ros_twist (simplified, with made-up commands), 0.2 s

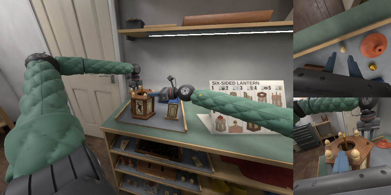R 529 445 176, -30 92 -23, 95 31 0, 0. L 613 687 79, 0 0 -100, 100 -5 0, 33. Base. Camera 123 71 420, 64 64 -43, 71 -71 0

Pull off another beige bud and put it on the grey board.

right_twist: {linear: {x: -0.002, y: -0.001, z: 0.001}, angular: {x: 0.00, y: 0.00, z: 0.00}}
right_gripper: {position: 0.000}
left_twist: {linear: {x: -0.045, y: -0.088, z: 0.165}, angular: {x: 0.03, y: 0.02, z: -0.65}}
left_gripper: {position: 0.033}
cmd_vel: {linear: {x: 0.000, y: 0.000}, angular: {z: 0.00}}
